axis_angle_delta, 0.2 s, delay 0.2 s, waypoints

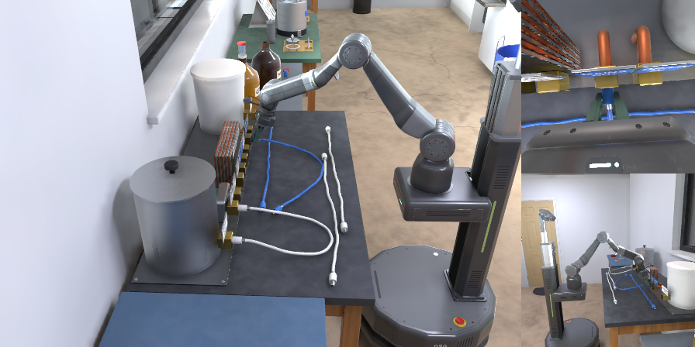R 722 -213 61, 34 -1 -94, 0 -100 1, 19. Base. Camera 562 1604 1020, 7 -85 -53, -100 -6 -3

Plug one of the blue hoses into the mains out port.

position: -0.2 0.0 0.1; rotation: 0.79 -0.17 -0.59 0.8; gripper: 3.1
base: -0.1 0.0 0.0
